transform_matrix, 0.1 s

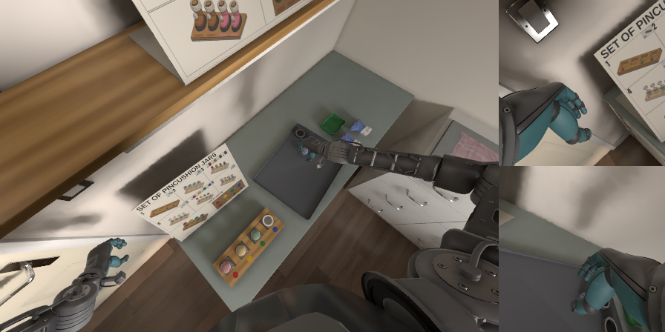R 455 -383 139, 0 0 -100, 99 13 1, 50, tips 15 14 124, 24 79 126, 6 79 126, -10 40 66. L 296 429 209, 0 2 -100, -96 -28 -1, 29, tips 15 -25 124, 24 -69 125, 6 -69 126, -10 -40 66. Base. Head -19 69. Camera 213 -18 872, 34 -12 -93, -33 -94 0
right matrix: -0.131 0.991 0.005 0.455 0.991 0.131 0.002 -0.383 0.002 0.005 -1.000 0.139; gripper: 0.050; thumb: 0.015 0.014 0.124; index: 0.024 0.079 0.126; middle: 0.006 0.079 0.126; ring: -0.010 0.040 0.066
left matrix: 0.279 -0.960 0.003 0.296 -0.960 -0.279 0.020 0.429 -0.018 -0.008 -1.000 0.209; gripper: 0.029; thumb: 0.015 -0.025 0.124; index: 0.024 -0.069 0.125; middle: 0.006 -0.069 0.126; ring: -0.010 -0.040 0.066
base: 0.000 0.000 0.000
head: -0.335 1.199

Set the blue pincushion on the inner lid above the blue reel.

right matrix: -0.044 0.999 0.005 0.487 0.999 0.044 0.002 -0.424 0.002 0.005 -1.000 0.131; thumb: 0.015 0.015 0.124; middle: 0.006 0.079 0.125
left index: 0.023 -0.069 0.126
head: -0.334 1.199
